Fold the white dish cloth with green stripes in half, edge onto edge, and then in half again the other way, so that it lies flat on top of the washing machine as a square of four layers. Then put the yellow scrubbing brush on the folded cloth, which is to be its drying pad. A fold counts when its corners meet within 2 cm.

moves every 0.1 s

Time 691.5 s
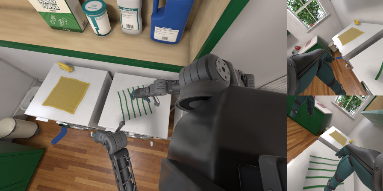C568 R494676315499600500402499518096t515488623i521606624m504606625r487607622e608611309 L448673257500600499598500482096t515512623i521394624m504394625r487393622e497645168 E421568

hold
R500502500 L500502500
R500507500e500507500 L500507500e500507500
R500513500e500514500 L500513500e500514500
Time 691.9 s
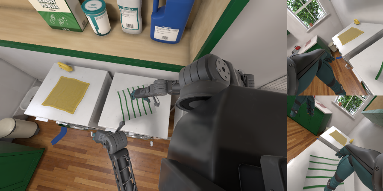C568 R494676315499600500402500518096t515488623i521606624m504606625r487607622e608610309 L448673257500600499598500482096t515512623i521394624m504394625r487393622e497645168 E421568

R500519500e500520500 L500519500e500520500
R500524500e500522499 L500524500e501521500
R500527500e499523499 L500527500e501522499
R500524500e500522500 L500524500e500521499
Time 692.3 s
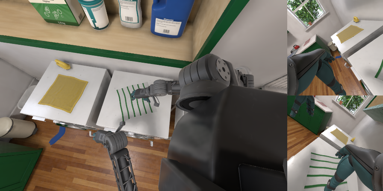C568 R494678315499600500402500518096t515488623i521606624m504606625r487607622e607610309 L447675257500600499598500482096t515512623i521394624m504394625r487393622e498644168 E421568

R500521500e500521500 L500521500e500521500
R500520500e500521500 L500520500e500521500
R500521500e500521500 L500521500e500521500
R500521500e500521500 L500521500e500521500
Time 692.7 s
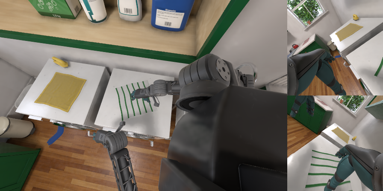C568 R494678315499600500402499518096t515488623i521606624m504606625r487607622e607612309 L447675257500600499598500482096t515512623i521394624m504394625r487393622e498646167 E421568

R500520500e500521500 L500520500e500521500
R500521500e500521500 L500521500e500521500
R500520500e500521500 L500520500e500521500
R500520500e500521500 L500520500e500521500
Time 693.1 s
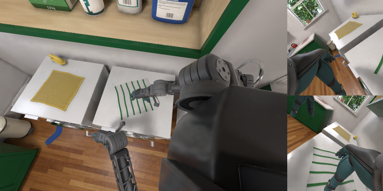C568 R494677315499600500402499518096t515488623i521606624m504606625r487607622e607610309 L447674257500600499598500482096t515512623i521394624m504394625r487393622e498644167 E421568

R500520500e500521500 L500520500e500521500
R500520500e500521501 L500519500e500521500
R500515500e501519501 L500515500e499521501
R500508500e501512501 L500508500e499514501
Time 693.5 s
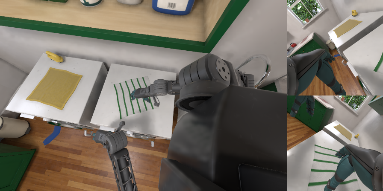C568 R494676315499600500402499518096t515488623i521606624m504606625r487607622e608610309 L448673257500600499598500482096t515512623i521394624m504394625r487393622e498645168 E421568

hold
hold
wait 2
L500501500
B500500498
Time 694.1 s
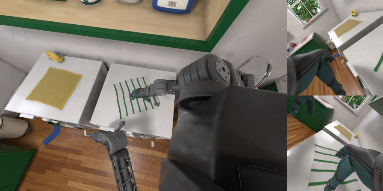C568 R494676315499600500402499518096t515488623i521606624m504606625r487607622e608611309 L447673257500600499598500482096t515512623i521394624m504394625r487393622e497646168 E421568

B501500492
B503500483
B505500473
B506500463
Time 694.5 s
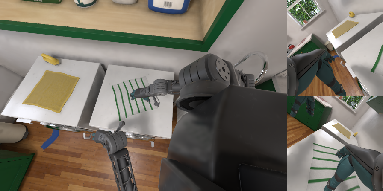C568 R494676315499600500402499518096t515488623i521606624m504606625r487607622e608611308 L448673257500600499598500482096t515512623i521394624m504394625r487393622e496646168 E421568

B508501455
B509501447
B510501440
B511502433
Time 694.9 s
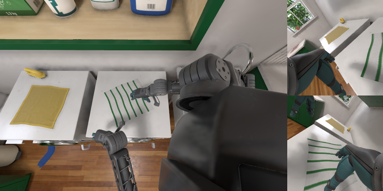C568 R494676315499600499402499518096t515488623i521606624m504606625r487607622e608611309 L447673257500600499598500482096t515512623i521394624m504394625r487393622e497646168 E421568

B513503428
B514503424
B514504420
B514506418
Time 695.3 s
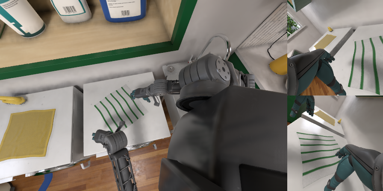C568 R494676315499600500402499518096t515488623i521606624m504606625r487607622e608611309 L447673257500600499598500482096t515512623i521394624m504394625r487393622e497646168 E421568

B514507417
B514507416
B513508417
B512509419
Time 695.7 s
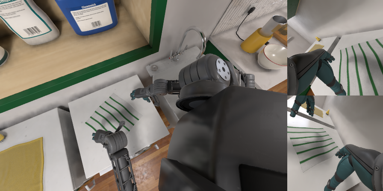C568 R494676315499600500402499518096t515488623i521606624m504606625r487607622e608611309 L447673257500600499598500482096t515512623i521394624m504394625r487393622e497646168 E421568

B511509423
B510509427
B508509432
B507508437
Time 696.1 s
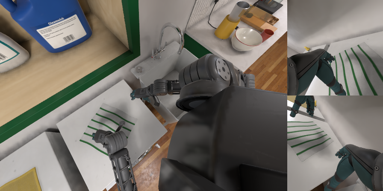C568 R494676315499600499402499518096t515488623i521606624m504606625r487607622e608611309 L447673257500600499598500482096t515512623i521394624m504394625r487393622e497646168 E421568

B506507444
B505506452
B504505461
B502505470
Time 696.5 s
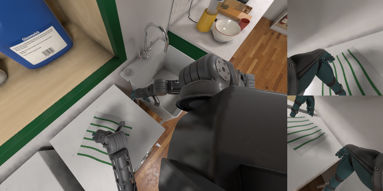C568 R494676315499600499402499518096t515488623i521606624m504606625r487607622e608611309 L447673257500600499598500482096t515512623i521394624m504394625r487393622e497645168 E421568

B501503479
B501501488
hold
hold
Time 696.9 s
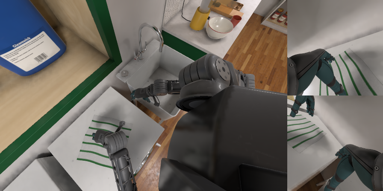C568 R494676315499600500402499518096t515488623i521606624m504606625r487607622e608611309 L447673257500600499598500482096t515512623i521394624m504394625r487393622e497646168 E421568

hold
hold
hold
hold
E501500
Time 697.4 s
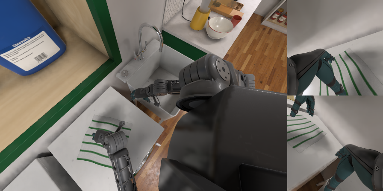C568 R494676315499600500402499518096t515488623i521606624m504606625r487607622e608611309 L447673257500600499598500482096t515512623i521394624m504394625r487393622e497646168 E421568

E512500
E534499
E563499
E595498
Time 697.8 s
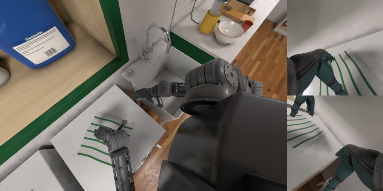C568 R503676315499600500404499529096t515488623i521606624m504606625r487607622e615611296 L450673263500600499596500472096t515512623i521394624m504394625r487393622e490646169 E427567

E623498
E645498
E659497
E666497
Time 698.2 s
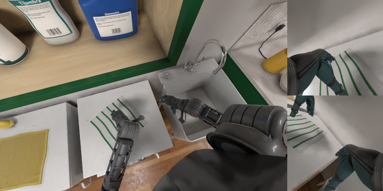C567 R545676301499600500434499575096t515488623i521606624m504606625r487607622e630611226 L472673285500600499566500425096t515512623i521394624m504394625r487393622e455646185 E460567

E664497
E654498
E635498
E610498
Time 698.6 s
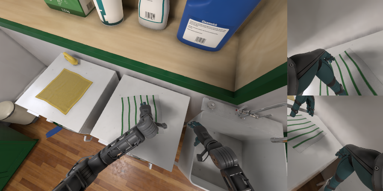C566 R576676260499600501495499600096t515488623i521606624m504606625r487607622e595611148 L509673292499600500505500400096t515512623i521394624m504394625r487393622e433646224 E498566

E579499
hold
hold
hold
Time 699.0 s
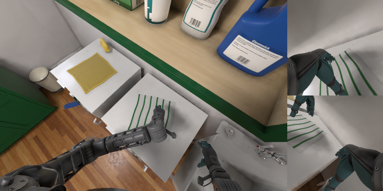C566 R579676239500600501522499598096t515488623i521606624m504606625r487607622e569611126 L523673288499600500478500402096t515512623i521394624m504394625r487393622e432646242 E513566

hold
hold
hold
hold
R501502515t500506501i500494501m500493500r500493500 L491502510t500494501i500506501m500507500r500507500
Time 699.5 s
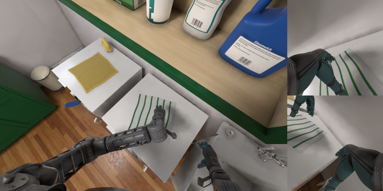C566 R579676239500600500523500597096t515488623i521605624m504606625r487607622e568611125 L524673288499600500477500403096t515512623i521395624m504394625r487393622e432646243 E514566

R502504531t500512501i500488501m500488500r500488500 L481505520t500489501i500512501m500512500r500512500
R502505546i500486501m500488500r500488500 L473507530t500487501i500514501m500512500r500512500
R502506550t500513500i500488500m500488500r500488500 L471508533t500487500i500512500m500512500r500512500
R503507551t500512500i500489500m500488500r500488500 L470509534t500488500i500511500m500512500r500512500
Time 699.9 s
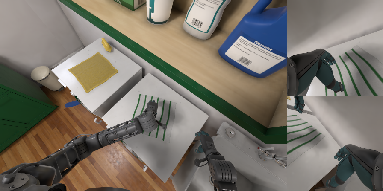C566 R580678255500600501523500597076t515501624i521591626m504593625r488593622e572627140 L514676298499600500477499403075t515498624i521409626m504407625r488407622e424645245 E514566

R503507552t500513500i500489500m500488500r500488500 L469508534t500488500i500511500m500512500r500512500
R503506552500501500500t500513500i500489500m500488500r500488500 L468509534t500487500i500511500m500512500r500512500e474491511
R502506552t500505500i500499500m500499500r500495500 L469509534500501499500t500496500i500501500m500501500r500505500
R500507552t501516498i500492499m500496499r500495500 L469509533t501484498i500508499m500504499r500505500
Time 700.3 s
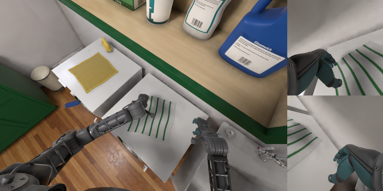C566 R581682280500600500523500597050t515515624i521580626m504581625r488579622e575640162 L499680314500600500476500403050t515485624i521420626m504419625r488421622e414641249 E514566

R495508549t500502500i500497500m500496500r500497500 L470510528t500498500i500503500m500504500r500503500
R482511539t500501500i500496500m500495500 L473513516t500498500i500504500m500505500
R467513528t500503500i500497500m500499500 L478516502t500497500i500503500m500501500
R456515512t500498500i500499500m500499500 L486517487t500502500i500501500m500501500
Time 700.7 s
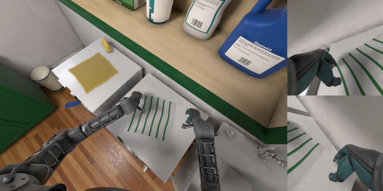C566 R572686295500600500524500597039t515521624i521574625m504577625r488576622e571646179 L489686319500600499476499403039t515479624i521426625m504423625r488424622e406639249 E514566

R452513499i500501500e487503500 L495515478i500499500
R452512493i500501500e493501495 L500514474i500499500
R456511492i500501500e499500497 L501513474i500499500
R462510494e496500498 L499510479
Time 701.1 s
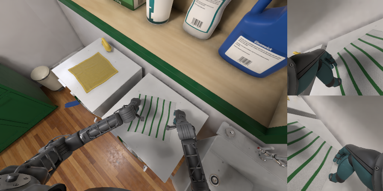C566 R552691292500600500524500597042t515518624i521575625m504576625r488576622e567647179 L488691309500600500476500403042t515482624i521425625m504424625r488424622e403640242 E514566

R472507495 L499508485
R485504497 L500505492
hold
hold
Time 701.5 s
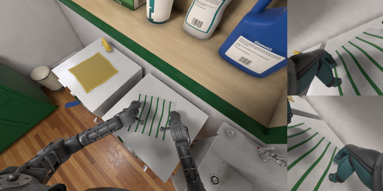C566 R547693291500600500524500597042t515518624i521575625m504576625r488576622e564647178 L488693306500600500476500403042t515482624i521425625m504424625r488424622e402640239 E514566

hold
R500500500
hold
R501504502t500503500i500498500m500499500r500496500 L500504501t500497500i500502500m500501500r500504500
R504512504499500500500t501515498i500491499m500496499 L500512502t501484497i500509498m500504499
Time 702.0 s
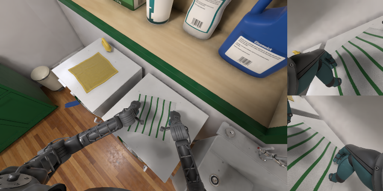C566 R547694291500600500524500597040t515520624i521574625m504575625r488574622e564647179 L488694306500600500476500403040t515480624i521426625m504425625r488426622e402640239 E514566

R505516504t500505500i500497500m500498500 L500516502t500495500i500503500m500502500r500504500
R503514502t501518496i500489498m500494499 L501514501t501482496i500510498m500506499
R500512500t500501500i500498500m500499500 L501511500t500500501i500500501m500501500
R499510500t499494501i500502500m500499500 L500510499t499506502i500498501m500501501
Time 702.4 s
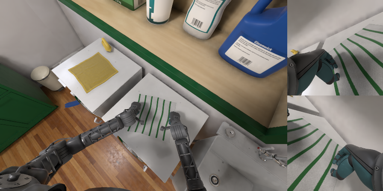C566 R548699292500600499524501597019t516533622i521565624m504571624r488572622e564647180 L488699307500600500476500403020t516466622i521434624m504429624r488428622e403641239 E514566

R499508500i500506501m500501501 L500508500t499511502m500499501
R500506500 L500506500
R500505499i500504501 L500504500t500503500
Rt500496501
Ri500505501 Li500498500
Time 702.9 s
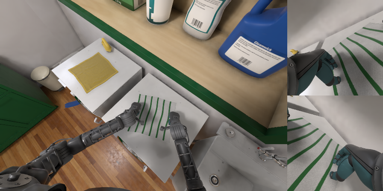C566 R548701293500600500524500597029t515525624i521568625m504570625r488572622e564647180 L488701307500600500476500403032t515477624i521430625m504429625r488428622e404641238 E514566

Rt500496501i500506501m500502501
Rt500495501i501507501m500503501 Li500497500
Rt500502501i500499501m500497501r500495500 Lt500496500i500504500m500504500r500505500
R500505497t500503501i500498501
Ri500497501m500496501r500495500 L499504499m500504500r500505500
R500505497t500505500i500495500m500495500r500495500 Lt500496500i500504500m500504500r500505500
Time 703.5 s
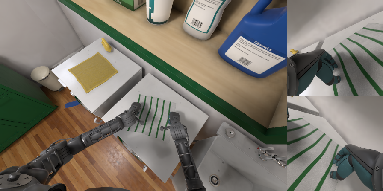C566 R548701293500600500524500597027t515525625i521567625m504568625r488568622e564647180 L488701307500600500476500403027t515475624i521433625m504433625r488433622e404641238 E514566

R500505497t500506500i500495500m500495500r500495500 Li500504500m500504500r500505500
Rt500506500i500494500m500495500r500495500 Lt500496500i500504500m500504500r500505500
R500504497t500506499i500495500m500495500r500495500 Lt500496500i500504500m500504500r500505500
Rt501507499i500495500m500495500r500495500 Lt500495500i500504500m500504500r500505500
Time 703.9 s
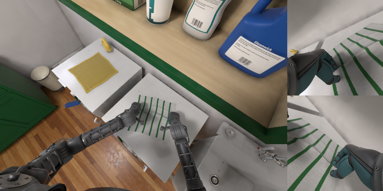C566 R548701293500600500524501597016t514530625i521560626m504561625r488562622e564647180 L488701307500600500476500403020t514473624i521438625m504438625r488439622e404641238 E514566

Rt501507500i500494500m500495500r500495500 Li500504500m500504500r500505500
Ri500495500m500495500r500494500 Lt501494500i500504500m500504500r500505500
R500505497t500505500i500495500m500495500r500494500 Lt501494500i500504500m500504500r500505500
Rt500506500i500494500m500495500r500494500 L498504498t501494499i500504500m500504500r500505500
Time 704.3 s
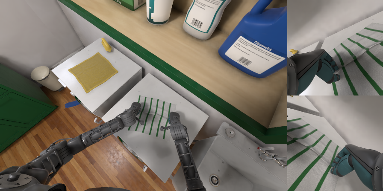C566 R548701293500600500524500597004t515536625i521554626m504556625r488556622e564647180 L488701307500600499476499403013t514470625i521442625m504442625r488444622e404641238 E514566

Rt500507500m500495500r500494500 Lt501493499i500505500m500504500r500506500
Rt500508500i500494499m500494500r500494500 L499504499t500493499i500505500m500504500r500506500
R500505498t500504499m500494500 L499504499499500500500t500495500i500505500m500504500
Rt501510497m500498499 Lt500496500i500505499m500504500
